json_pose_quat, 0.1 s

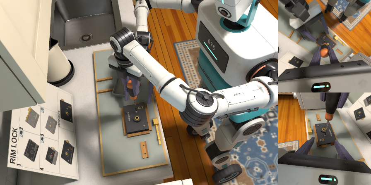R 441 -46 982, 36 60 -71, 86 -52 0, 90. L 465 -5 1120, 1 1 -100, -61 79 0, 29. Base. Camera 565 574 1932, -12 -56 -82, -94 34 -9
{"right": {"position": [0.441, -0.046, 0.982], "rotation": [0.187, -0.805, -0.455, -0.331], "gripper": 0.090}, "left": {"position": [0.465, -0.005, 1.120], "rotation": [0.004, -0.320, 0.947, 0.003], "gripper": 0.029}, "base": [0.000, 0.000, 0.000]}

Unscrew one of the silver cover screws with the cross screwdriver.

{"left": {"rotation": [0.004, -0.099, 0.995, 0.004], "gripper": 0.000}}
